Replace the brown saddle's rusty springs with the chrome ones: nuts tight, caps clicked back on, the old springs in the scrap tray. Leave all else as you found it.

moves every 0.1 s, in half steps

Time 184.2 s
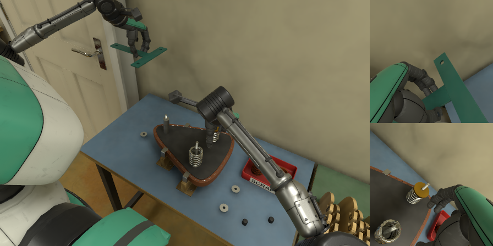C543 R525619375500600500540500592060t515509625i524584625m506584625r490541565l478540558e557589278 L463593450500600500447500415024t515472624i523433625m507433625r490457556l478458551e376574399

R601544510500512500500r500499501l500500501
R598546509502512499500
R595550508501514497500
R594552508501514497500l501499501
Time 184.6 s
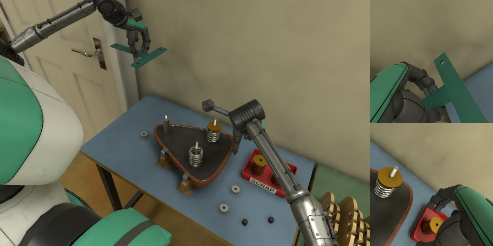C543 R548630377500600500549500587059t515509625i524584625m506584625r490540566l478540559e557592273 L463593450500600500447500415024t515472624i523433625m507433625r490457556l478458551e376574399

R590556510500512500500
R583560508500512500500
R571558506502512499500
R549548504501508497500
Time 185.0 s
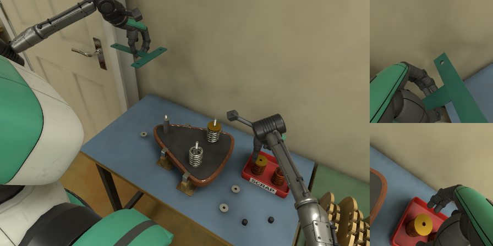C543 R566642380499600500556501583059t515509625i524584625m506584625r490540566l479539560e557596274 L464593450500600500447500415024t515472624i523433625m507433625r490457556l478458551e376574399

R529536502501506497500
R511518500
hold
hold
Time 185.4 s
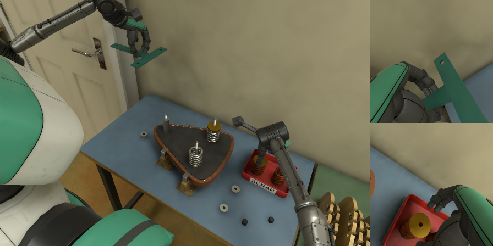C543 R570647380500600500559500581059t515509625i524584625m506584625r490540566l479539560e557597274 L463593450500600500447500415024t515472624i523433625m507433625r490457556l478458551e376574399

hold
hold
R496512501e501496504
R495524504
R495528504
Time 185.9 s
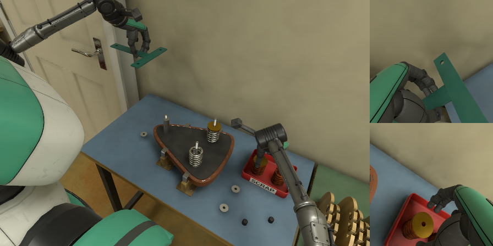C543 R569649380500600500559500581059t515509625i524584625m506584625r490540566l479539560e557597275 L463593450500600500447500415024t515472624i523433625m507433625r490457556l478458551e376575399

R498524501
R499514498
hold
hold
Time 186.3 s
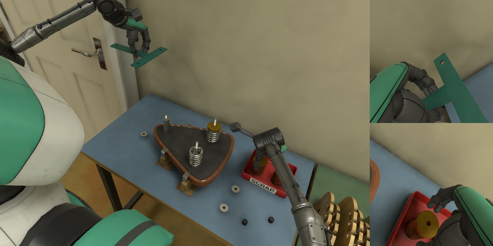C543 R569653381500600500559500581059t515509625i524584625m506584625r490540566l479539560e557598275 L463593450500600500447500415024t515472624i523433625m507433625r490457556l478458551e376575399

Rt500502500i500497500m500497500
Rt500508500i500491500m500492500
Rt500511500i500488500m500488500
Rt500511500i500488500m500488500
Rt500509500i500495500m500495500
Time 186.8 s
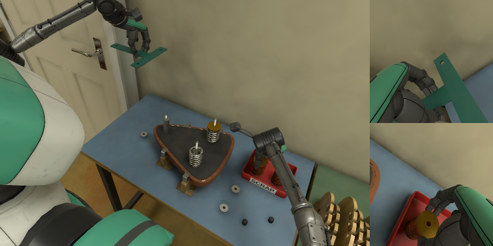C543 R569653381500600500559500581041t515518625i524574625m506574625r490540566l479539560e557598275 L464593450500600500447500415024t515472624i523433625m507433625r490457556l478458551e376575399

Rt500501500i499499500m500500499
Rt501508498i499498499m500498499r500501499l500501498
Rt501513497i499495499m500495498r500500497l500500497
R499498498t501514497i499493498m500493498l501500497
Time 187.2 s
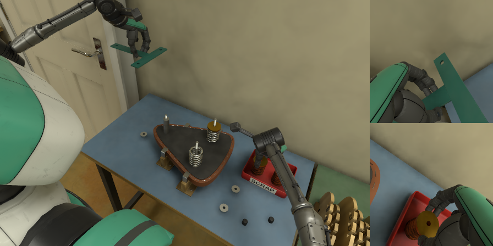C543 R569653381500600500559500581040t515519624i524574625m506574625r490540565l479539558e557598275 L464593450500600500447500415024t515472624i523433625m507433625r490457556l478458551e376575399

R498484501t501514497i499491498m500492498r500500497l501500497
R496466500500498500500r500500497
R482444498500494500500r500500497l500500498
R466428496500492500500i499492499r500500497l500500498
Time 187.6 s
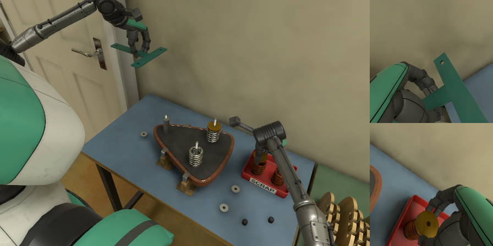C543 R566645381500600500556500583039t515519624i524573625m506573625r490540561l479539555e557597275 L464593450500600500447500415024t515472624i523433625m507433625r490457556l478458551e376575399

R444422494501490502500
R428424492501488502500r500501497l500501498
R419432491500488500500
R413436491500488500500e501478504
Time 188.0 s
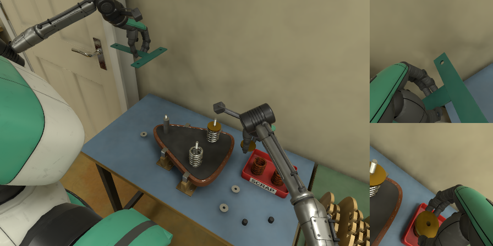C543 R551630379500600501550499587039t515519624i524573625m506573625r491541558l479540553e557593274 L463593450500600500447500415024t515472624i523433625m507433625r490457556l478458551e376575399

R408442491498488501500r499501498l500501499
R408444489498488501500
R406452490498488501500
R404456490501486502500r500502499l500501499
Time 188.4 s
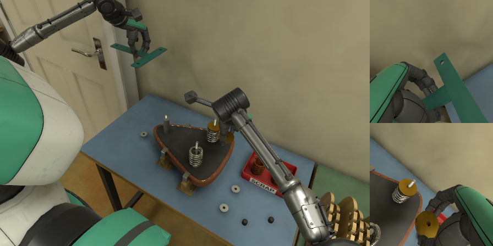C543 R532620377501600500542500591039t515519624i524573625m506573625r490541556l478541552e557589277 L464593450500600500447500415024t515472624i523433625m507433625r490457556l478458551e376575399

R408466491501488502500
R419476491500490500500
R441492493500492500500 Lt502475491i499513496m499512495
R464506495e498496512
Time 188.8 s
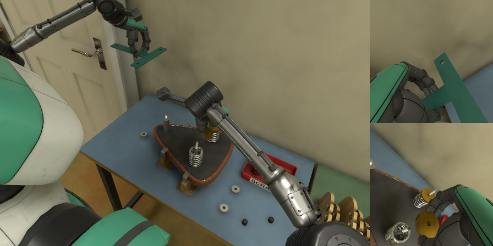C543 R517616375501600500535499593039t515519624i524573625m506573625r490543556l478542551e556588283 L463593450500600500447500415024t515472624i524433625m507433625r490457556l478458551e376575399

R484510498499498503500
hold
R499500498
hold
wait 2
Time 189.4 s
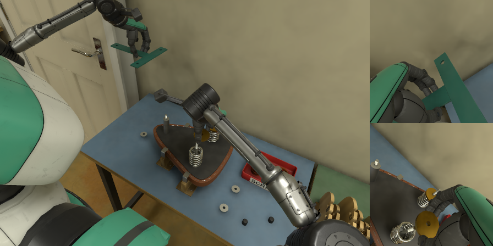C543 R516617375500600500535500594039t515519624i524573625m506573625r490543556l478542551e556588284 L463593450500600500447500415024t515472624i524433625m507433625r490457556l478458551e376575399

R499500498t500514498
R497502497
R492506497
R490508495
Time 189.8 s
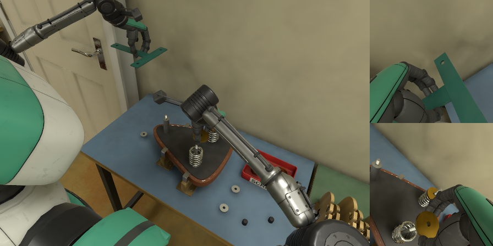C543 R515618374499600500535500594039t515519624i524572625m506573625r490543556l478542551e556588284 L464593450500600500447500415024t515472624i524433625m507433625r490457556l478458551e376575399

R490506495
R492506497
R492506497
R494506496
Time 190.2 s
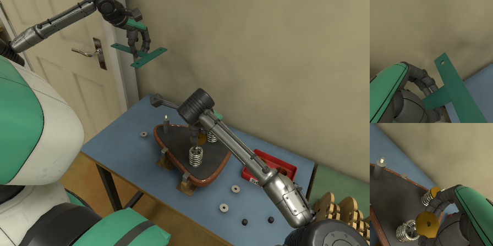C543 R513620374499600500535500594039t514519624i524572625m506573625r490543556l478542551e556589284 L463593450500600500447500415024t515472624i524433625m507433625r490457556l478458551e376575399

R497508497
R499508498
R500506500
R500504500
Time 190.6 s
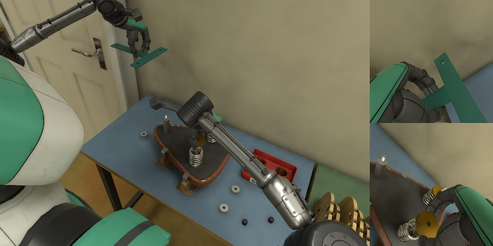C543 R513622374499600500535500594039t514519624i524572625m506573625r490543556l478542551e556590284 L464593450500600500447500415024t515472624i524433625m507433625r490457556l478458551e376575399

R499504498
R499504498
R499504498
R499504498
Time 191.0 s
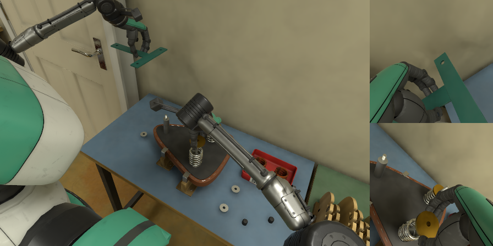C543 R513623374499600500535500594039t514519624i524572625m506573625r490543556l478542551e556590284 L463593450500600500447500415024t515472624i524433625m507433625r490457556l478458551e376575399

R499506498
R499508498502500499500
R499510498
R500508500
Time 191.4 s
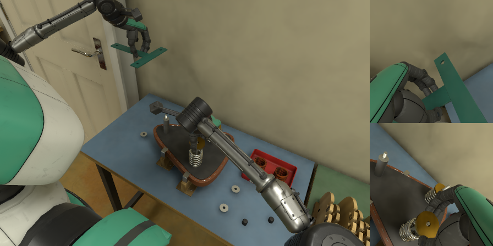C543 R513625374500600501535499594039t514519624i524572625m506573625r490543556l478542551e556591283 L463593450500600500447500415024t515472624i524433625m507433625r490457556l478458551e376575399

R500508500
R499508498
R499510498
R499510498
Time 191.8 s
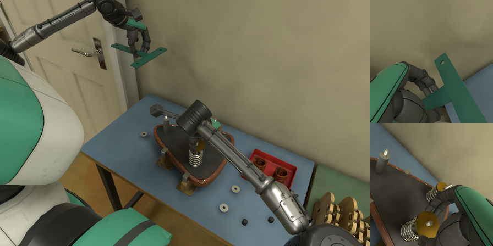C543 R513627374500600501535500594039t514519624i524572625m506573625r490543556l478542551e556592283 L463593450500600500447500415024t515472624i524433625m507433625r490457556l478458551e376575399

R500508500
R500508500
R499510498
R499510498
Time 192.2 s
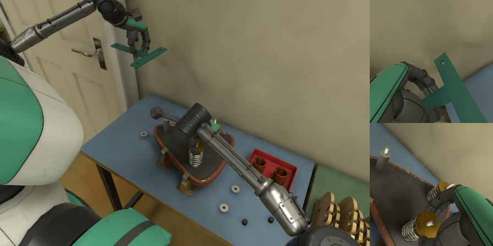C543 R513629374500600501535499594039t514519624i524572625m506573625r490543556l478542551e556593283 L463593450500600500447500415024t515472624i524433625m507433625r490457556l478458551e376575399

R499498498
Rt502515498
hold
hold
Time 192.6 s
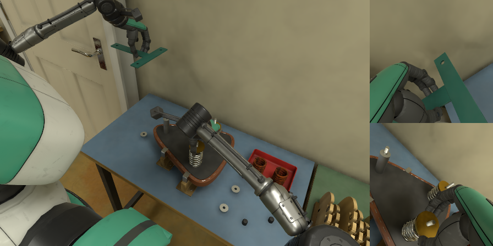C543 R513629374500600501535500594039t515518625i524572625m506573625r490543556l478542551e556593283 L464593450500600500447500415024t515472624i524433625m507433625r490457556l478458551e376575399

hold
Lt504475491m499512495
hold
R501498497
hold
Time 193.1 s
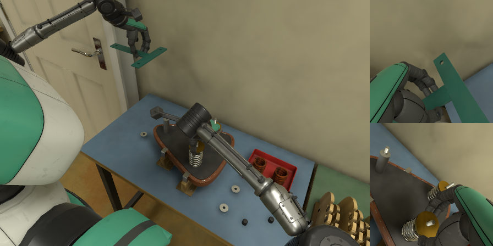C543 R513629374500600501535500594039t515519625i524572625m506573625r490543556l478542551e556593283 L464593450500600500447500415024t516472624i524433625m506433625r490457556l478458551e376575399

hold
R500502500
R500504500
R499504498
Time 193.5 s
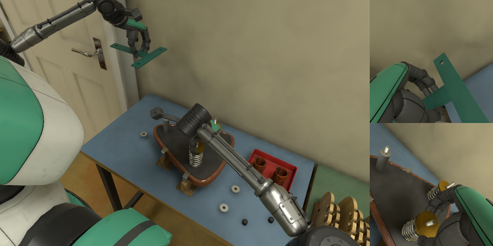C543 R513630374500600501535500594039t515519625i524572625m506573625r490543556l478542551e556593283 L463593450500600500447500415024t516472624i524433625m506433625r490457556l478458551e376575399

R499504498
R499506498
R499508498
R499508498
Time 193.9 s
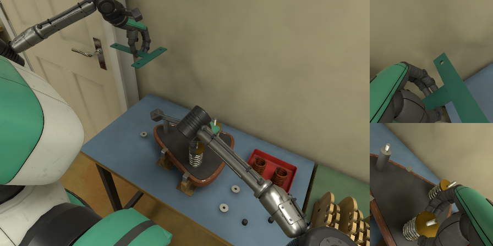C543 R513631374500600501535500594039t515519625i524572625m506573625r490543556l478542551e556594282 L463593450500600500447500415024t516472624i524433625m506433625r490457556l478458551e376575399

R500506500
R500506500 Lt502475491m499512496
R501508497
R500498500
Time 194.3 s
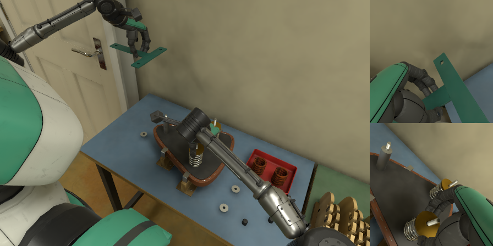C543 R513632374500600501535499594039t515518625i524572625m506572624r490543556l478542551e556594282 L463593450500600500447500415024t515472624i524433625m506433625r490457556l478458551e376575399

R500498500
hold
hold
Rt500515497m500495500
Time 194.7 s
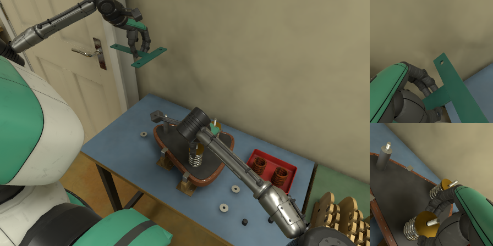C543 R513632374500600501535499594039t515518625i524572625m506572625r490543556l478542551e556594282 L463593450500600500447500415024t515472624i524433625m505433625r490457556l478458551e376575399

hold
Rm500495499
R501500497t500507499i500497499m500498499
R501498497t501500500i500501500m500500499
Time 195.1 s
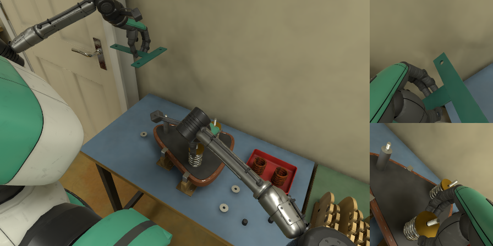C543 R513632374500600501535499594039t515518625i524573625m506573625r490543556l478542551e556594282 L463593450500600500447500415024t515472624i524433625m505433625r490457556l478458551e376575399

Rt500499500m500501500
Rt500498500i500501500m500501500
R499504498t500498500i500502500m500502500
R499518498t500497500i500503500m500504500 Lt501475491
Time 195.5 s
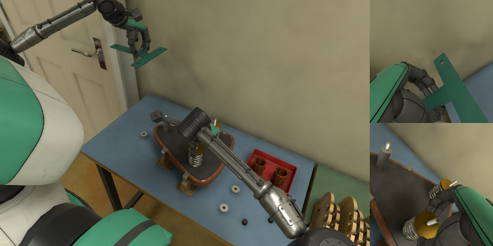C543 R513632374500600501535499594043t515516625i524574625m506574625r490543556l478542551e556594282 L463593450500600500447500415024t515472624i524433625m505433625r490457556l478458551e376575399

R499528498497500499500t500495500i500507500m500507500r500499502l500500502
R499528498t500496500r500498506l501498505
R497518499t500498500r500499505l500498503
Rr500499503l501498505
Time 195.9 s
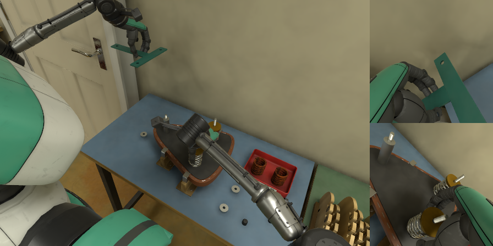C543 R513637374500600499535501594053t515512625i524581625m506581625r490541559l478541554e556596282 L464593450500600500447500415024t514472624i524433625m505432626r490457556l478458551e376575399

Rr500498503l500500503
R499500498r500498504
Rl500500502
Rr500500502l501499502
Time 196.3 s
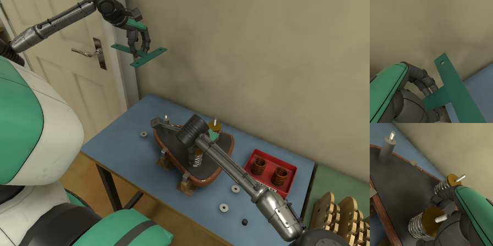C543 R512638374500600500535500594054t515512625i524581625m506581625r490539564l478540558e556597282 L463593450500600500447500415024t514472624i524433625m505432626r490457556l478458551e376575399

Rt500503500i499496500m500497500r500501502
Rt500505500i499495500m500495500
Ri500495500
Rt500505500i500495500m501495500
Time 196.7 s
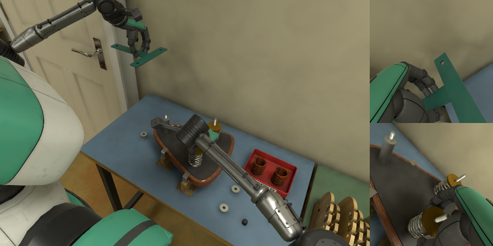C543 R512638374500600500535500594045t515516625i524576625m506577625r490540566l479539559e556597282 L463593450500600500447500415024t514472624i524433625m505432626r490457556l478458551e376575399

Rt500504500i500495500m501496500
Rt500504500i500495500m500496500
Rt500505500i500498500m500495500
Rt499500500i500500499
Rm500499500
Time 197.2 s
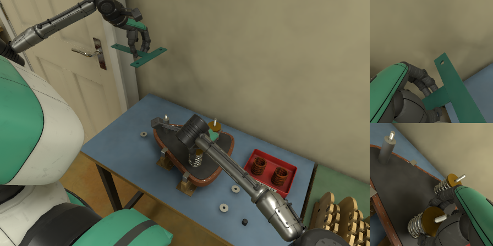C543 R513638374500600500535500594039t515519625i524574625m506572625r490540566l479539559e556597282 L463593450500600500447500415024t514472624i524433625m505432626r490457556l478458551e376575399

Rt500509498i499495499m500497499r500500499l500500499
Rt501517496i499491499m500494498r500500497l500500497
hold
Rr500500497
R501498502m499493498r500500497l501501497
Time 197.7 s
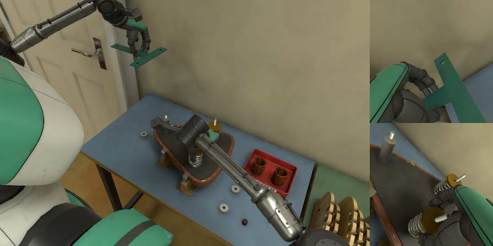C543 R513638373500600500535500594036t515521624i524573625m507571625r490540563l479539557e556597282 L464593450500600500447500415024t514472624i524433625m505432626r490457556l478458551e376575399

Ri499491499r500500497 Lt504475491m500513495
R499498503t502515497r500500497
R496500501t502516497r500500497l500500498
R497500497t502517497l500500498
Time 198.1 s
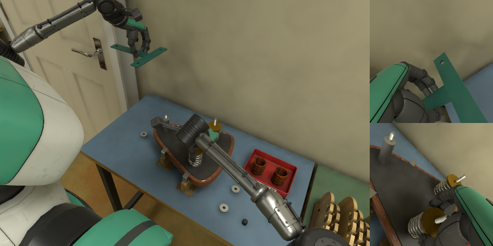C543 R512638374500600500535500594036t515520624i523572626m506570625r490540560l479540554e556597283 L464593450500600500447500415024t515472624i524433625m506433626r490457556l478458551e376575399

Rt502518496i499491498r500501497l500500498
R499500496t503520496i499490498m500492498l500501498
R499498496t503520495m500492497
R500498496t503521495r499501499
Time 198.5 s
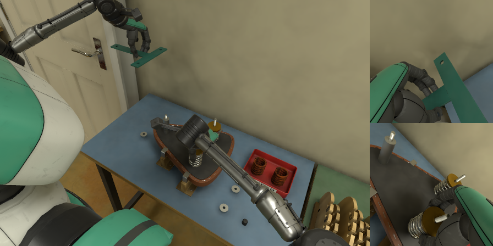C543 R512638374500600500535500594036t514521624i523572626m506571625r491541557l479541552e556597282 L464593450500600500447500415024t515472624i524433625m506433626r490457556l478458551e376575399

R501500497l500501499
R502498499
R503498501i499489497r500502499
R501500502
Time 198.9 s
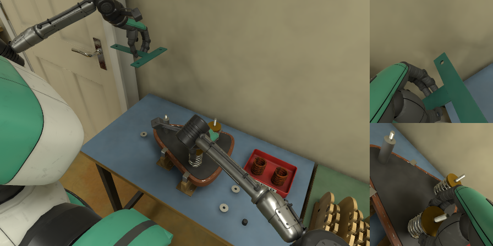C543 R513638374500600500535500594035t515521624i524572626m506570625r490542556l478542551e556597282 L463593450500600500447500415024t515472624i524433625m506433626r490457556l478458551e376575399

R498500501
R497498499
hold
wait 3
R501498502
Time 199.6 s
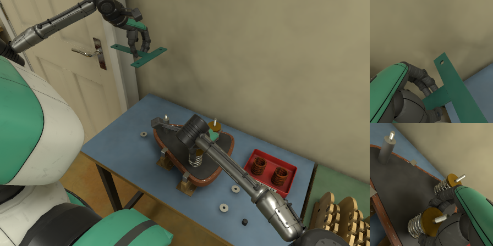C543 R513638374500600500535500594035t515521624i524572625m506570625r490543556l478542550e556597282 L464593450500600500447500415024t515472624i524433625m506433626r490457556l478458551e376575399

hold
R499498503
R496498500
R495498498
